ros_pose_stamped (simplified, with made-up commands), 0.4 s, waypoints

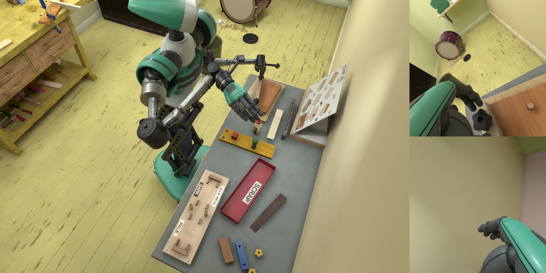R 479 -297 610, 81 -14 -57, 32 -71 63, 96, tips 15 -12 123, 21 106 124, 4 106 125, -13 107 122, -28 104 102. L 331 481 93, 1 0 -100, 14 -99 1, 45, tips 15 -17 124, 24 -77 125, 6 -77 125, -10 -40 66, -21 -39 59. Base. Camera 593 -984 1375, -25 54 -81, 91 42 0
right_pose: {position: {x: 0.4791, y: -0.2970, z: 0.6100}, orientation: {x: 0.833, y: 0.302, z: 0.402, w: 0.232}}
right_gripper: {position: 0.0960}
right_thumb: {thumb_x: 0.0150, thumb_y: -0.0120, thumb_z: 0.1231}
right_index: {index_x: 0.0211, index_y: 0.1057, index_z: 0.1242}
right_middle: {middle_x: 0.0040, middle_y: 0.1063, middle_z: 0.1253}
right_ring: {ring_x: -0.0125, ring_y: 0.1067, ring_z: 0.1216}
right_little: {little_x: -0.0281, little_y: 0.1044, little_z: 0.1022}
left_pose: {position: {x: 0.3314, y: 0.4812, z: 0.0927}, orientation: {x: 0.997, y: 0.072, z: 0.007, w: 0.003}}
left_gripper: {position: 0.0447}
left_thumb: {thumb_x: 0.0147, thumb_y: -0.0172, thumb_z: 0.1243}
left_index: {index_x: 0.0237, index_y: -0.0769, index_z: 0.1252}
left_middle: {middle_x: 0.0059, middle_y: -0.0768, middle_z: 0.1253}
left_ring: {ring_x: -0.0099, ring_y: -0.0405, ring_z: 0.0661}
left_little: {little_x: -0.0215, little_y: -0.0390, little_z: 0.0595}
base: {forward: 0.0000, left: 0.0000, turn_left: 0.000}

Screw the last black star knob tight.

right_pose: {position: {x: 0.4793, y: -0.2972, z: 0.6101}, orientation: {x: 0.833, y: 0.302, z: 0.402, w: 0.231}}
right_thumb: {thumb_x: 0.0149, thumb_y: -0.0120, thumb_z: 0.1231}
left_pose: {position: {x: 0.3325, y: 0.4796, z: 0.0932}, orientation: {x: 0.957, y: 0.292, z: 0.002, w: 0.001}}
left_gripper: {position: 0.0449}
left_thumb: {thumb_x: 0.0146, thumb_y: -0.0170, thumb_z: 0.1243}
left_index: {index_x: 0.0234, index_y: -0.0770, index_z: 0.1252}
left_middle: {middle_x: 0.0059, middle_y: -0.0761, middle_z: 0.1252}
left_ring: {ring_x: -0.0099, ring_y: -0.0406, ring_z: 0.0657}
left_little: {little_x: -0.0213, little_y: -0.0389, little_z: 0.0596}
base: {forward: 0.0000, left: 0.0001, turn_left: 0.000}
